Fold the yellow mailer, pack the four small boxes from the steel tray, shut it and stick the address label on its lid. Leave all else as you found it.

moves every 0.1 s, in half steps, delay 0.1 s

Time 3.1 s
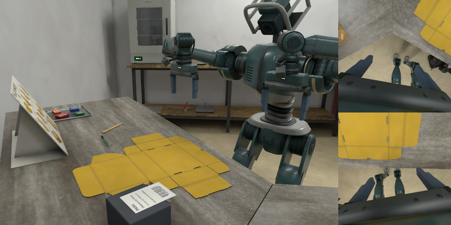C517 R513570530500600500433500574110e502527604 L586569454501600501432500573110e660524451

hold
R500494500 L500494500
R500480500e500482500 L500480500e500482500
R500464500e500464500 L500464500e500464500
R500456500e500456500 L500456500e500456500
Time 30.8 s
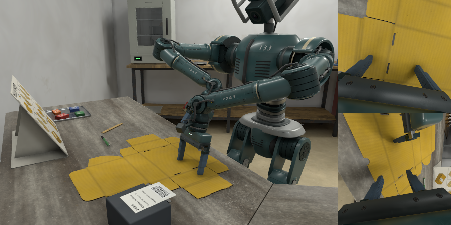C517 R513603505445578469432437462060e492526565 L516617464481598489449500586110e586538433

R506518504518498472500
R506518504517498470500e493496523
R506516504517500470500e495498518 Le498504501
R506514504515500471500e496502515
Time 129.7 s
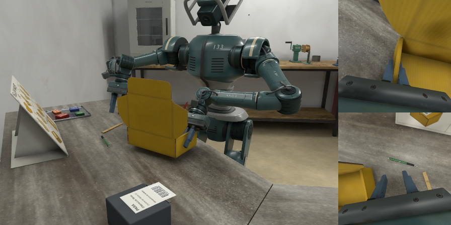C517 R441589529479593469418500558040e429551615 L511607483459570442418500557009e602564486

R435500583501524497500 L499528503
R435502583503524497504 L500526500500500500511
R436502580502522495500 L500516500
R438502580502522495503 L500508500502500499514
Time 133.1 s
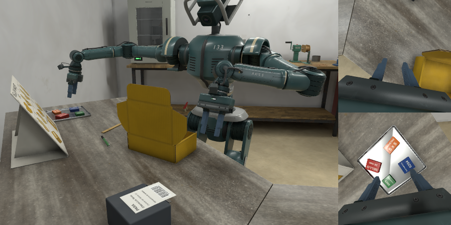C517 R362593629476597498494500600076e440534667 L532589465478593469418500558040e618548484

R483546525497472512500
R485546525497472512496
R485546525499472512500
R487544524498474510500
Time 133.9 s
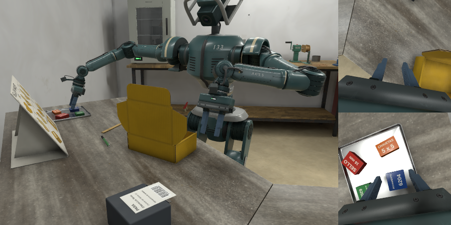C517 R356612638466593485459500591072e442534669 L532589465478593469418500557040e618548484

R500520500
R500506500
R500506500500500500462
hold
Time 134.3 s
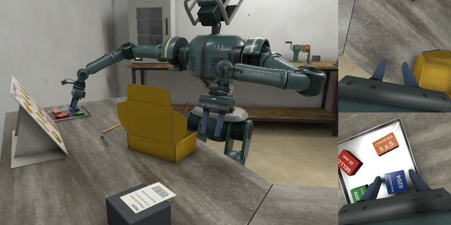C517 R356616638466593485460500591072e441535668 L532589465478593469418500557040e618548484

hold
R502504495
hold
hold
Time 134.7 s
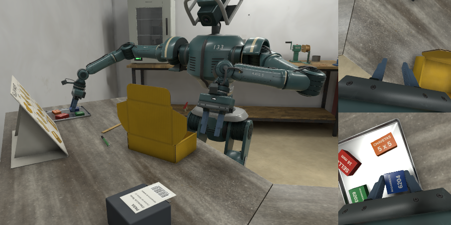C517 R356616639465593486460499592050e441535668 L532589465478593469418500558040e618548484

R500484496
R500446496
R500434500
R503462501 L502500499
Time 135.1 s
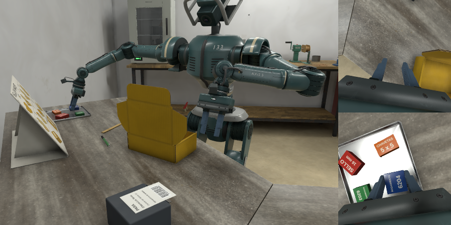C517 R356611638466593485460500591049e442533669 L532589465479593469418500557040e618548484

R500490500
hold
hold
R511470486500498500500
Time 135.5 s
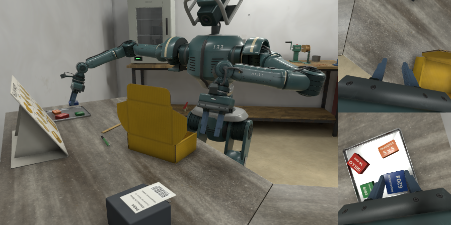C517 R356607638466593485460500592049e443532670 L532589465478593469418500558040e618548484

R526444470500496500500
R548456451500494500500
R565482432500492500500
R572496422500490500500
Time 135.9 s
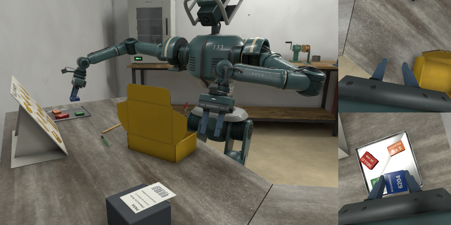C517 R362599632466593484457500590049e446528673 L532589465478593469418500557040e618548484

R572498422500490500500
R572496422500490500500
R572496422499490498500
R571496421499490498500
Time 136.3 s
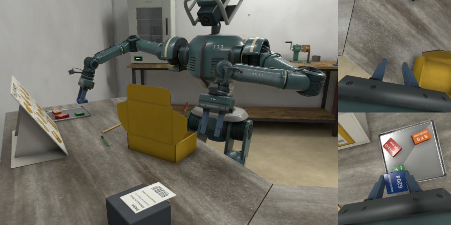C517 R378598614467593482451499587049e448525675 L532589465479593469418500557040e618548484

R571496421500490500500
R572494422500490500500
R574494422500490500500
R572496422500490500500
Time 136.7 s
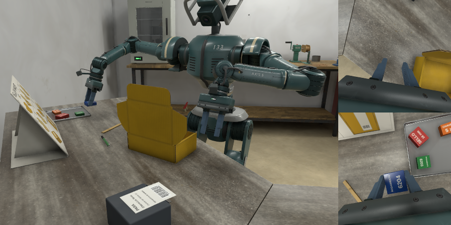C517 R394597597468593479444500583049e445527673 L532589465479593469418500557040e618548484

R571496421500490500500
R571496421499490498500
R573496420500490500500
R571496421500490500500
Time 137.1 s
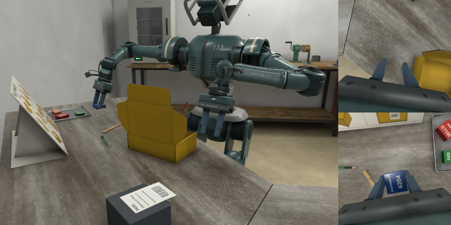C517 R410596579470593477439500579049e439535665 L532589465479593469418500557040e618548484

R571494421500488500500e469552433
R571494421500490500500e471548423
R571494421500490500500
R571496421500490500500
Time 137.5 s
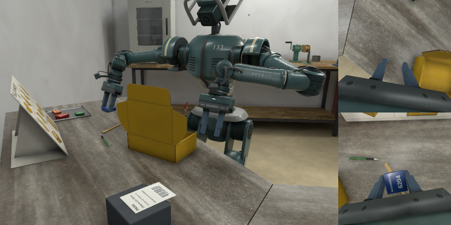C517 R425595562472593475433500574049e433546650 L532589465479593469418500557040e618548484

R571496421500490500500
R573498424500488500500
R573498424500488500500
R576498425497488499500
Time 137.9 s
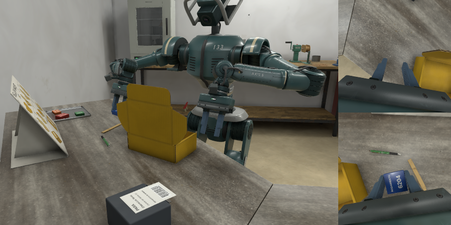C517 R442595544474593473427500568049e430557628 L532589465479593469418500557040e618548484

R577498424497486499500e515518400
R576498425500486500500e519510403
R576500425500488500500
R576504425500492500500
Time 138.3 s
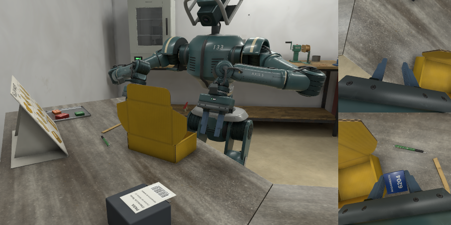C517 R458594528477593470421500561049e433561606 L532589465479593469418500557040e618548484

R574506426
R573506424
R575508423
R573508424
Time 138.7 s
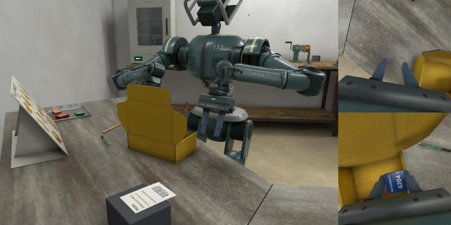C517 R475596511478593470419499558049e443564585 L532589465479593469418500557040e618548484

R571510425e560494426
R564518428497500499500e559494437
R551530434e556500450
R520558449
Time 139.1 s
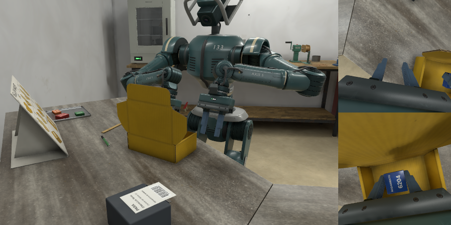C517 R490599495478593470419499558049e457563569 L532589465479593469418500557040e618548484

R492582464
R485578483
R493556494499500498512
R498528501
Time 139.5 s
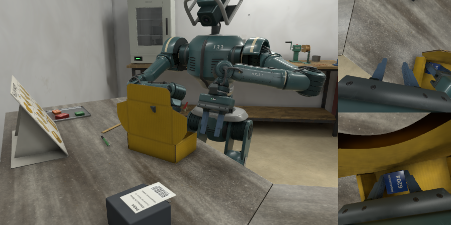C517 R492613487478593470419500558049e463568566 L532589465479593469418500557040e618548484

R498510501500500500500
hold
hold
hold
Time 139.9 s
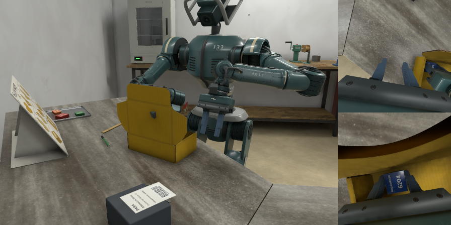C517 R492617486478593470419500558054e464570567 L532589465478593469418500558040e618548484

R499494503
R503464507
R508430512
R513416518e487464491
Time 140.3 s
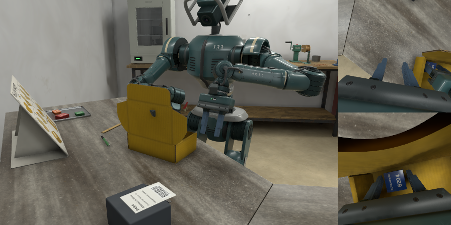C517 R492614487478593470419500558061e463569567 L532589465478593469418500557040e618548484

R510422526
R477450546
R443478566
R426492578
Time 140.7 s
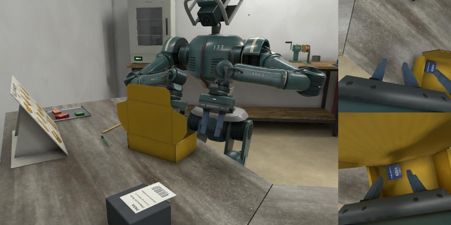C517 R492598493478593469419500558061e458563568 L532589465478593469418500557040e618548484

R425494577
R425494577e439494581
R426494578
R425494577501496502500
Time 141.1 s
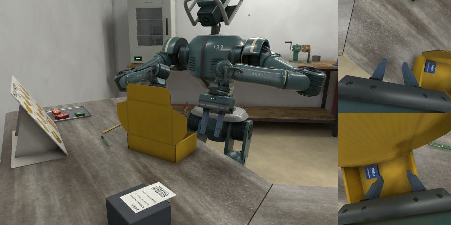C517 R476596510479593469419501558061e443564585 L532589465478593469418500558040e618548484

R427496576503492501500
R428498573502482499500
R427500571500472500503
R426502574500468500500
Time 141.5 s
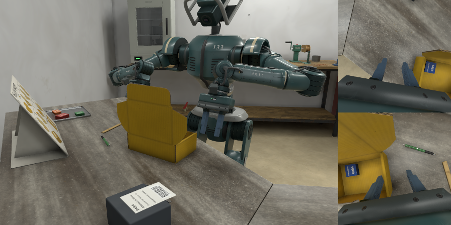C517 R460594526481593468415500552061e433562607 L532589465478593469418500558040e618548484

R428500573502466499500
R428502573502468499500
R430502572500470500500
R429504575501474502500
